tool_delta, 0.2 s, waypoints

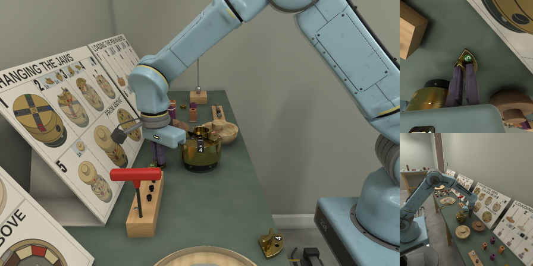R -105 327 602, 0 100 0, -78 0 62, 6. Camera 350, 0 40 92, 100 1 0

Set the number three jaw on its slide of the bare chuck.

R500500500500500500494
